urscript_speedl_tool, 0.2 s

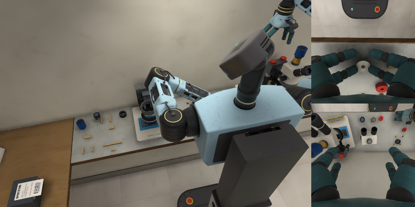R 486 584 883, 0 100 0, -98 0 -19, 101, tips 18 -59 131, 19 59 131, -19 59 131, -19 -59 131. L 221 1023 730, 0 100 0, -98 0 -19, 18, tips 19 17 109, 19 -17 109, -19 -17 109, -19 18 109. Base. Camera 1875, -6 73 68, 100 8 0

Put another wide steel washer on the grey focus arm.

speedl(in_tool([0.000, 0.000, 0.000, 0.00, 0.00, 0.00]), a=5) # right
rq_move(23) # right
set_thumb([0.000, 0.000, 0.000]) # right
set_index([0.000, 0.000, 0.000]) # right
set_middle([0.000, 0.000, 0.000]) # right
set_ring([0.000, 0.000, 0.000]) # right
speedl(in_tool([0.000, 0.000, 0.000, 0.00, 0.00, 0.00]), a=5) # left
rq_move(234) # left
set_thumb([0.000, -0.015, 0.000]) # left
set_index([0.000, 0.013, 0.000]) # left
set_middle([0.000, -0.004, 0.001]) # left
set_ring([0.000, -0.006, 0.000]) # left
set_base([0.000, 0.000, 0.00])
